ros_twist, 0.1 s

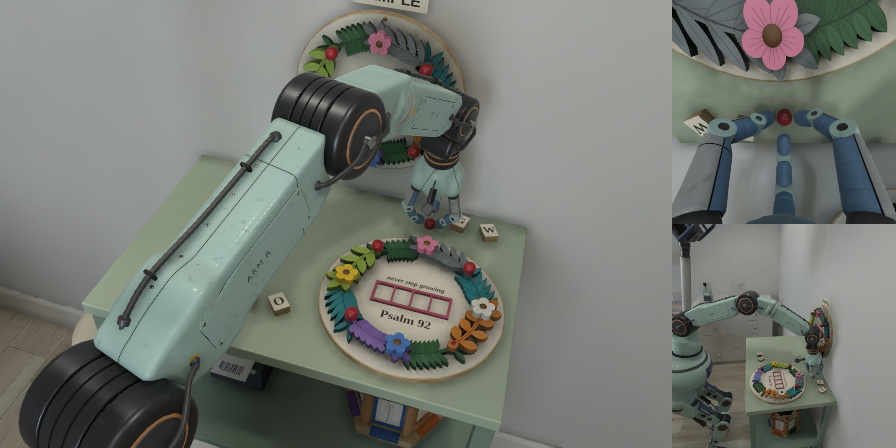R 639 -209 31, 15 0 -99, 50 86 7, 27, tips 0 -21 147, 19 11 147, -18 11 146. Base. Camera -280 -272 812, 72 19 -67, 29 -96 4

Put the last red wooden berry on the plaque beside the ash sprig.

twist: {linear: {x: 0.002, y: 0.000, z: -0.048}, angular: {x: 0.00, y: 0.00, z: 0.00}}
gripper: {position: 0.027}
thumb: {thumb_x: 0.000, thumb_y: 0.000, thumb_z: 0.000}
index: {index_x: 0.000, index_y: 0.000, index_z: 0.000}
middle: {middle_x: 0.000, middle_y: 0.000, middle_z: 0.000}
cmd_vel: {linear: {x: 0.000, y: 0.000}, angular: {z: 0.00}}
